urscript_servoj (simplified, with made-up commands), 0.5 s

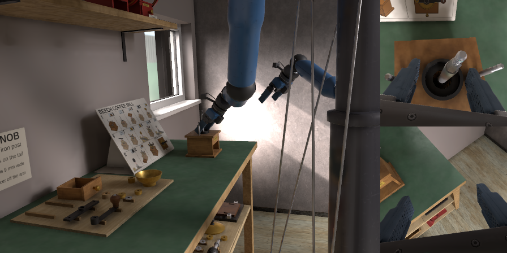R joints 0 10 106 18 -74 156, 623 -149 1041, 64 30 -71, 42 -91 0, 94. L joints -17 24 64 -38 -66 -115, 674 169 920, 52 43 -74, 64 -77 0, 68. Torso joints 785. Base. Camera -799 655 1219, 94 -27 -18, -29 -96 -6
right: servoj([0.0002, 0.1671, 1.8426, 0.3182, -1.2891, 2.7295])
right: rq_move(0)
left: servoj([-0.2894, 0.4240, 1.1106, -0.6574, -1.1600, -2.0085])
left: rq_move(70)
set_torso([0.785])
set_base([0.000, 0.000, 0.0000])

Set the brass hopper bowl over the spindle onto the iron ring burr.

right: servoj([0.0008, 0.1654, 1.8462, 0.3186, -1.2902, 2.7294])
left: servoj([-0.3130, 0.3873, 1.2206, -0.6476, -1.2316, -2.0356])
left: rq_move(75)
set_base([0.000, 0.000, -0.0001])
